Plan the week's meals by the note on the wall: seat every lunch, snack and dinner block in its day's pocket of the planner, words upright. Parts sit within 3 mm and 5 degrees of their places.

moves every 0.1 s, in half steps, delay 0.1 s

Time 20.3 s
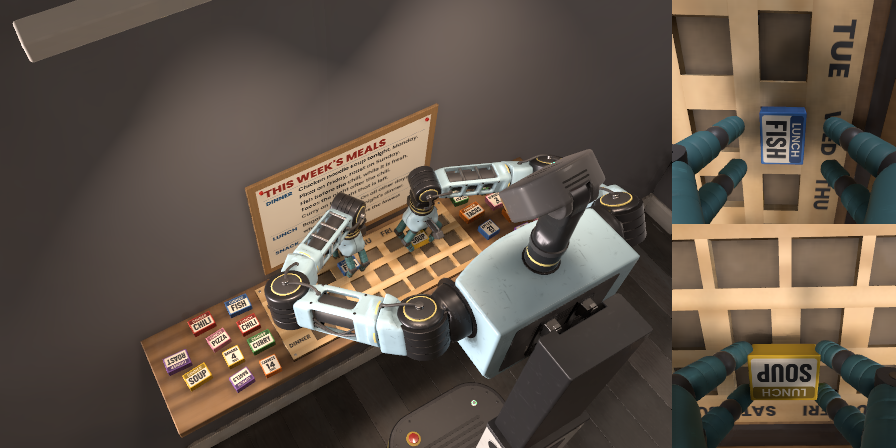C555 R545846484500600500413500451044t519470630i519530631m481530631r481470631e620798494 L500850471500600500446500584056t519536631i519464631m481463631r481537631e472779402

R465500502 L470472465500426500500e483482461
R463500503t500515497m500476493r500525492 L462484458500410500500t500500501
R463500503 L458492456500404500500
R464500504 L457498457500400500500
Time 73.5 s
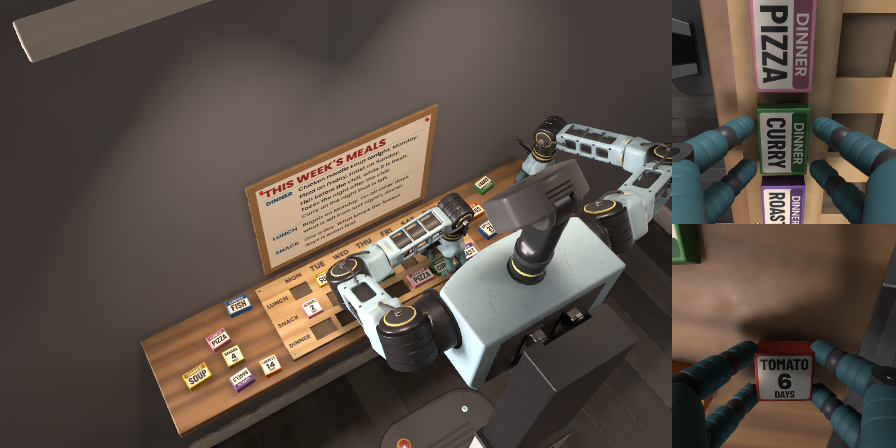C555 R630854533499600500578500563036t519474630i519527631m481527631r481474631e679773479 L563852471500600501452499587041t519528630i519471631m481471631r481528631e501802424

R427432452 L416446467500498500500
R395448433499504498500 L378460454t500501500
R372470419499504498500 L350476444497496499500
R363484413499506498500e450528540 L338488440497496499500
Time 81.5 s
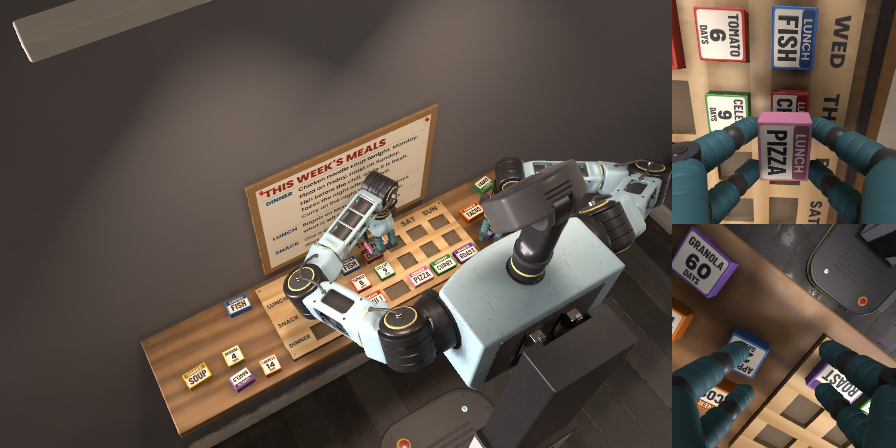C555 R601845491499600500446499416050t519467631i519533631m481532631r481468631e677783478 L525845484499600499448500586032t519525630i519476631m481476631r481524630e486793419

R620516540501598497500 L635514581
R600528535502582499500 L612524567
R573540523502560499500 L581534547504502499500
R545536513502538499500 L549532527
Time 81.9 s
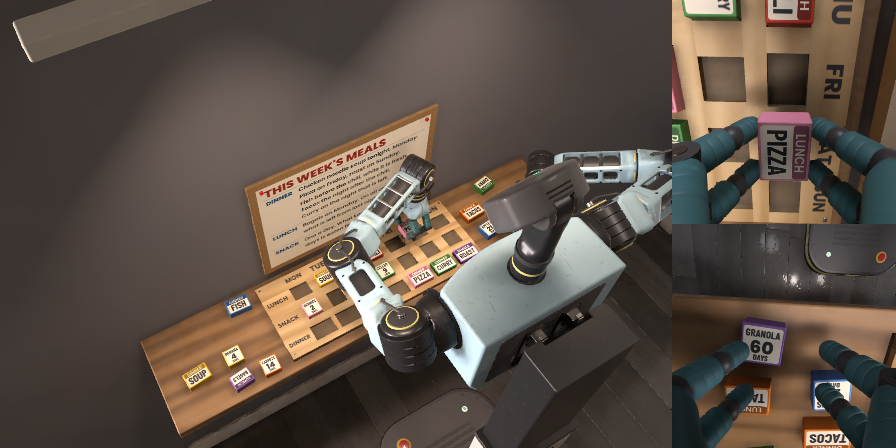C555 R619849497500600500412500452050t519467631i519533631m481532631r481468631e685766472 L546848496499600498450501587032t519525630i519476631m481476631r481524630e505792432

R522524504 L522522512
L505510504
R502502496500502500500
hold
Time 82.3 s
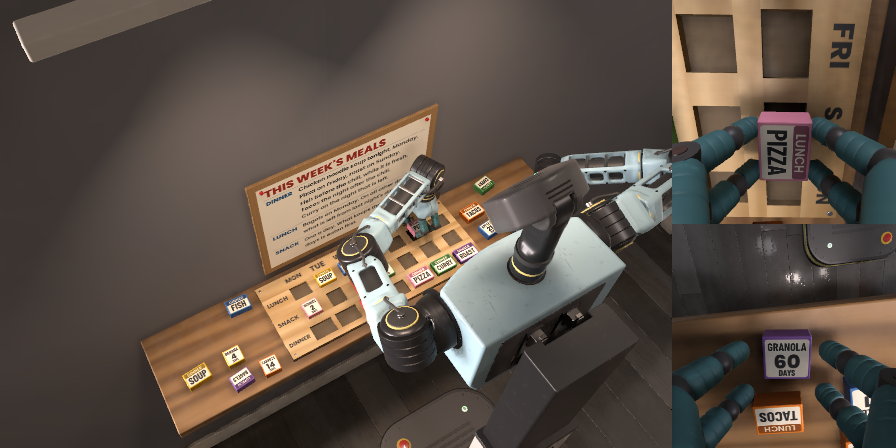C555 R622852498500600500409500459050t519467631i519533631m481532631r481468631e686765471 L549851498499600500450500587032t519525630i519476631m481476631r481524630e509792433

hold
hold
R499498498
L497500495
L496500493
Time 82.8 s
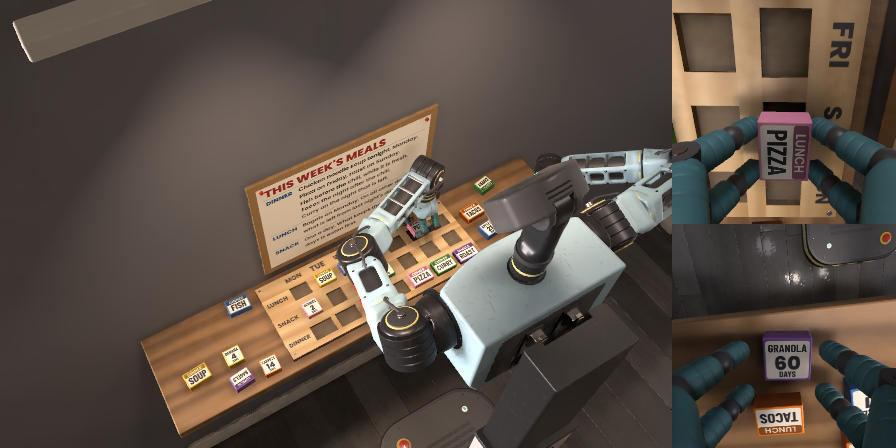C555 R622852498500600500409500460050t519467631i519533631m481532631r481468631e686765471 L549851498499600500450499587032t519525630i519476631m481476631r481524630e508792433

hold
hold
hold
R497510495 L499508498499500498500
R496520493 L497518499
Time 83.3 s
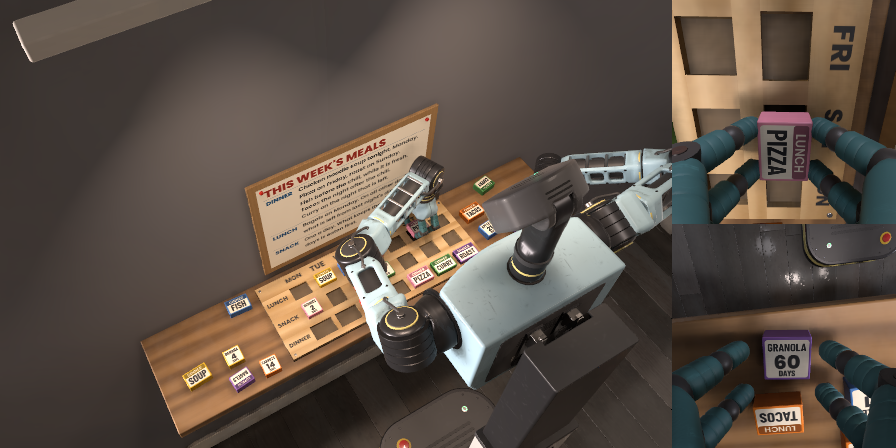C555 R622852498500600500409500460050t519467631i519533631m481532631r481468631e686766471 L548851498499600500450500587032t519525630i519476631m481476631r481524630e508792432

R496526493 L497524499
R497526495 L499524498
R498522497 L498520497
R499520498 L499516496
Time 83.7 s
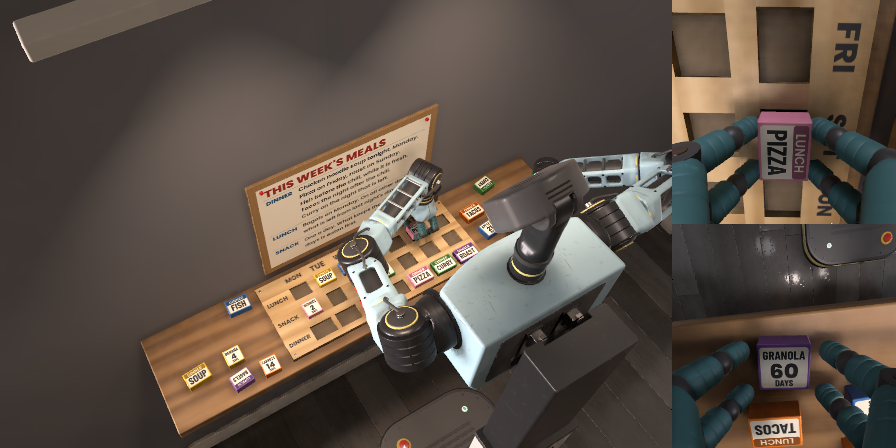C555 R621857498500600500409500459050t519467631i519533631m481532631r481468631e685769472 L548855498500600500450501587032t519525630i519476631m481476631r481524630e509794432

hold
R499506496
R499502496
hold
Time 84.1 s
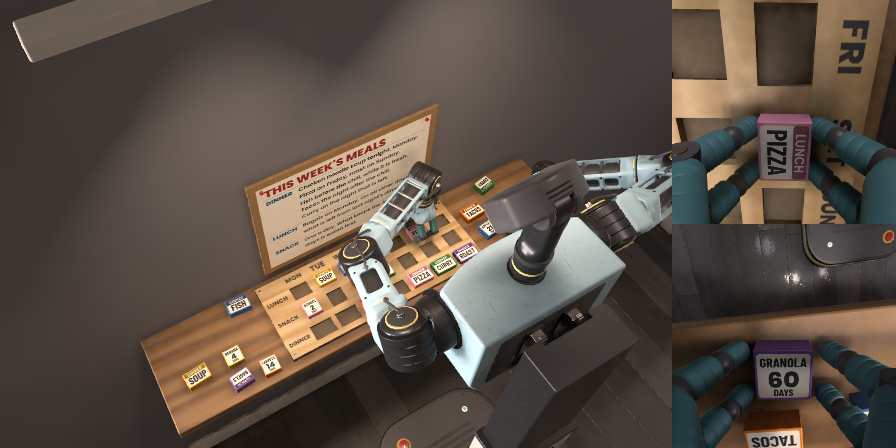C555 R621859498500600500409500460050t519467631i519533631m481532631r481468631e685770472 L548857498500600500451500587032t519524630i519476631m481476631r481524630e509794432

hold
hold
Rt500505500i500495500m500495500r500505500 Lt500493499i500512497m500512497r500488497
Lt500501500i500501500m500501500r500501500
Ri500495500m500495500 Lt500502500i500498500m500498500r500502500
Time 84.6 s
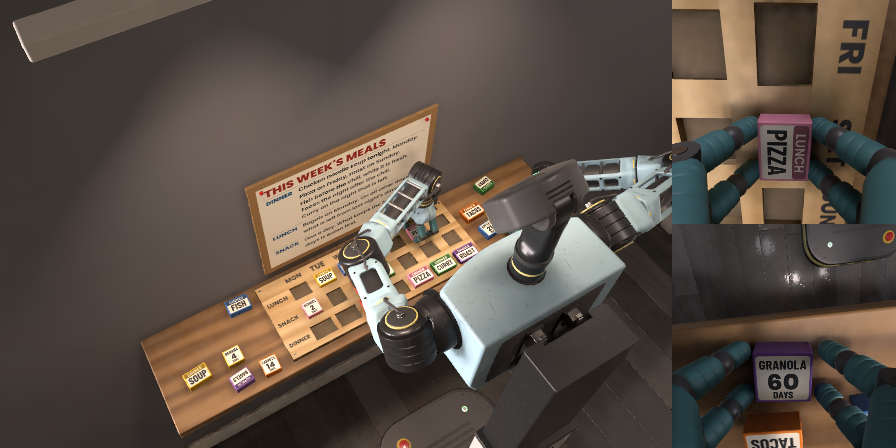C555 R621859497500600500409500460043t519471631i519530631m481530631r481471631e685770472 L548857498500600500451500587034t519526631i519476631m481475631r481525631e509794432

Rt500504500i500495500m500495500r500505500 Lt500504500i500496500m500496500r500504500
Rt500504500i500495500m500499500r500501500 Lt500506500i500492500m500493500r500506500
Rt500502500m500495499r500504499 Lt500506500i500492500m500492500r500507500
Rt500508498i500487497m500486496r500514497 Lt500503500i500492500m500494500r500506500
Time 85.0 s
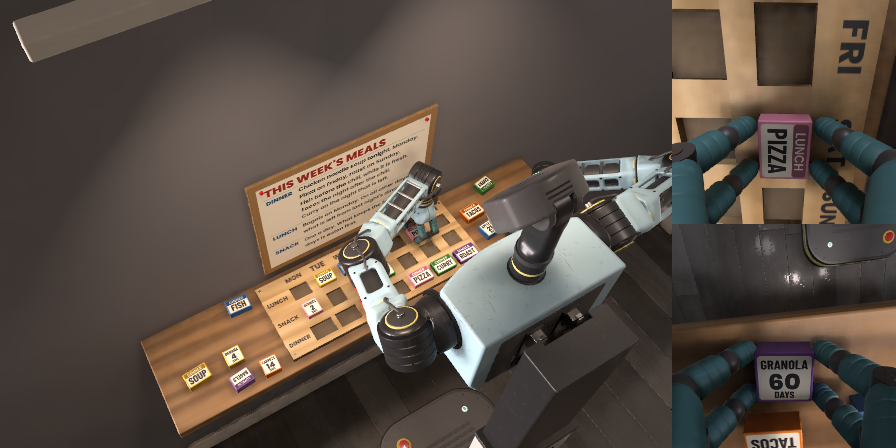C555 R621859497500600500409500460039t519473631i519528631m481528631r481472631e685770472 L548857498500600500450500587046t519532631i519470631m481469631r481530631e509794432

Rt500514496i500478493m500476493r500523493 Li500494500m500498500r500505500
R499488498t500516495i500475491m500475491r500525491 L499490498i500498500
R499470498r500524492 L499472498i500501500
R496450498502494499500 L492452491500502500500i500502500r500499500
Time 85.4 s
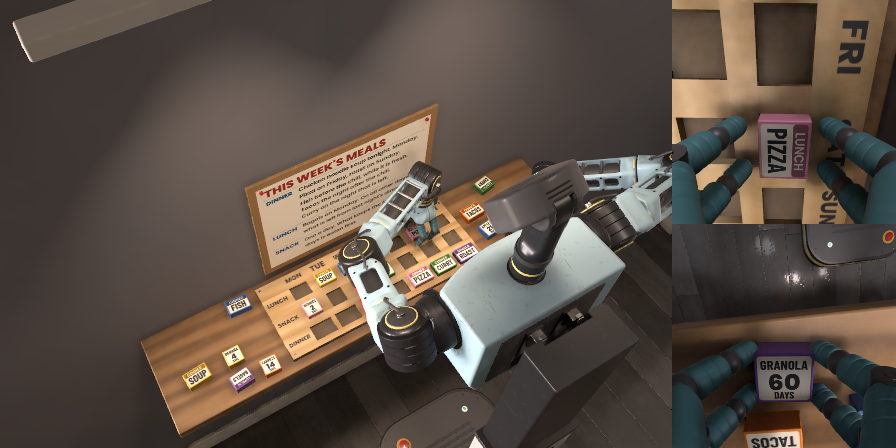C555 R621858498500600500409500460036t519474630i519526631m481526631r481474631e685769472 L548856498500600500450500587051t519532631i519465631m481467631r481535631e509794432

R489438495500482500500 L476440478500508500500i500502500
R478438496500460500500 L447442456500518500500
R462450494499434498500 L414452432500532500500
R451466494499414498500 L388468411499542498500r500499500
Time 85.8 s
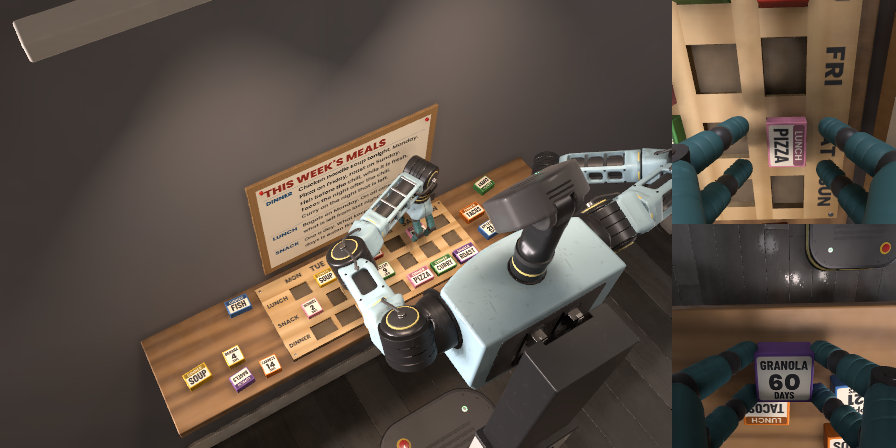C555 R618848497500600500418500443036t519474630i519526631m481526631r481474631e685767472 L541846493500600501458500591049t519532631i519467631m481467631r481534631e498792429

R442482493499400498500 L370482399499548498500
R441492494500394500500 L364494393497552499500
R442498493500392500500 L363498392498552501500
R442498493500392500500 L364500389498552501500
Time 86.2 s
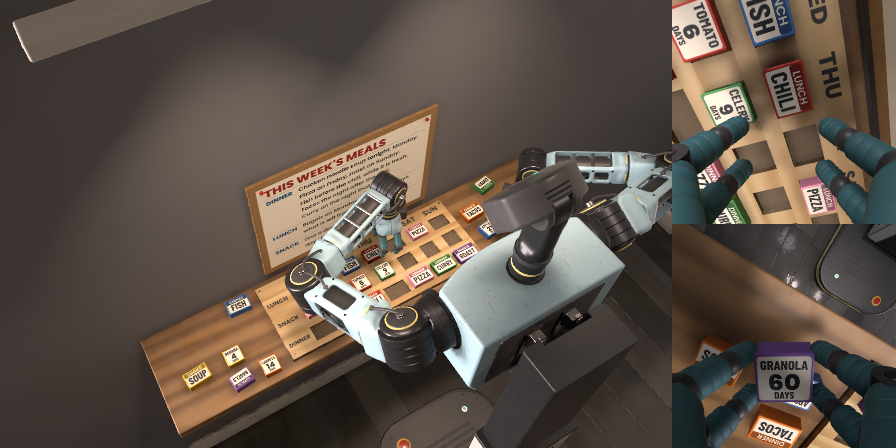C555 R609846497501600500463500407036t519474630i519526631m481526631r481474631e681777475 L519844477501600501485499599049t519532631i519467631m481467631r481533631e477791412

R442498493500392500500 L364500389498552501500
R442498493500392500500 L364500389496554501500
R442500493500392500500 L363500392497554499500
R442500493500394500500 L363500392497552499500
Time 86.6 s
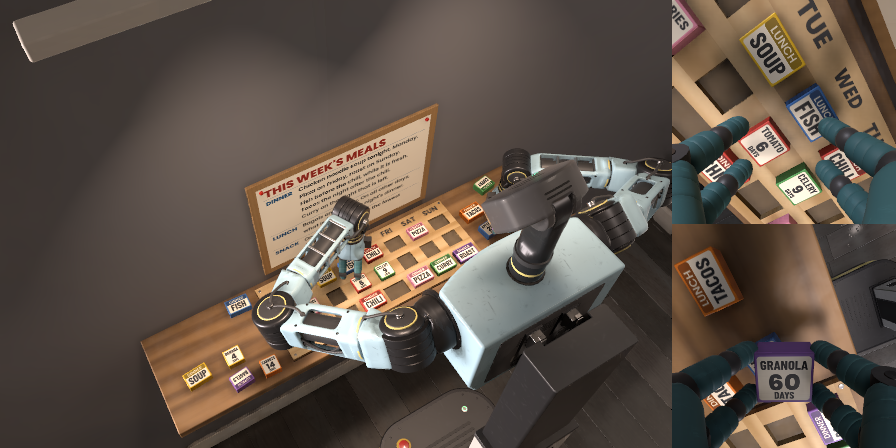C555 R599846496501600499525499403036t519474630i519526631m481526631r481474631e673787479 L497844459500600501515499599049t519532631i519467631m481467631r481533631e464786389

R441500494501394502500 L363500392498552501500
R442498493501392502500 L363500392498552501500
R442500493501392502500 L365500391498552501500
R443498494500392500500 L364500393498552501500
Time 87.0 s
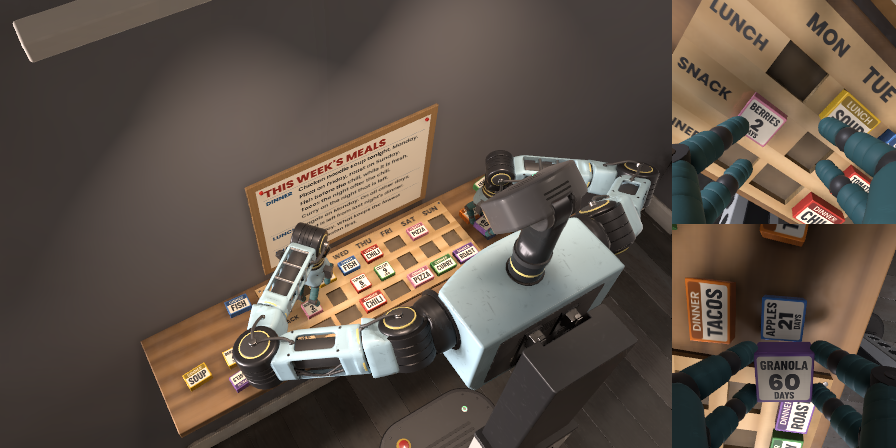C555 R589846495501600500577499436036t519474630i519526631m481526631r481474631e665792483 L474845442501600500544499590049t519532631i519467631m481467631r481533631e460778367

R443500494500392500500 L366498392498552501500
R443500494500392500500 L364498393500552500500
R443500494500392500500 L366502392500552500500
R446504495498396501500 L371508396501550502500
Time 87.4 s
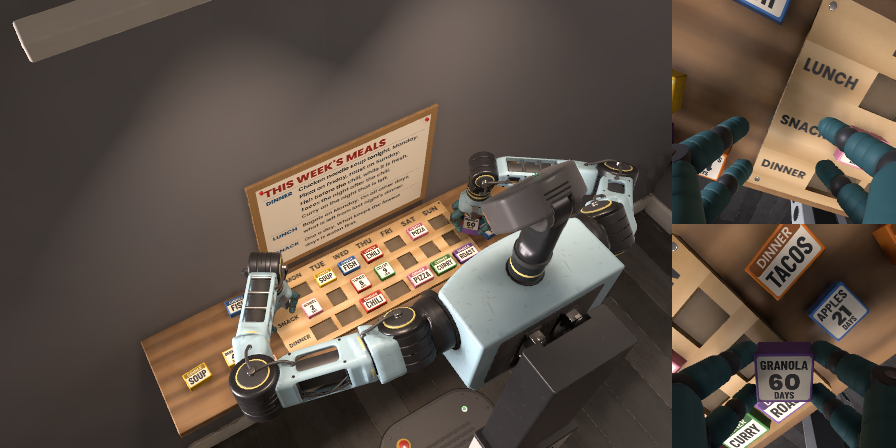C555 R580846495501600500600499492036t519474630i519526631m481526631r481474631e655795487 L451845424501600500568499573049t519532631i519467631m481467631r481533631e462769351

R449510495498402501500 L380518402499548503500
R458518494499418503500 L398530419499540503500
R469526497501438502500 L426544439499530503500
R482524498501462502500 L453542462499520503500
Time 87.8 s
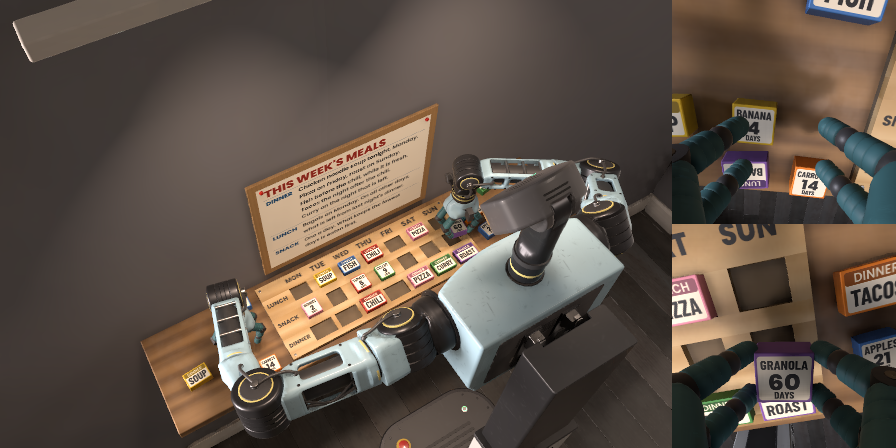C555 R572849494501600500591499541036t519474630i519526631m481526631r481474631e648796489 L433849410501600500584499555049t519532631i519467631m481467631r481533631e464767346

R493516500500480500500 L480528480
R500506500
hold
R503500498501500502500 L503498498500500500500
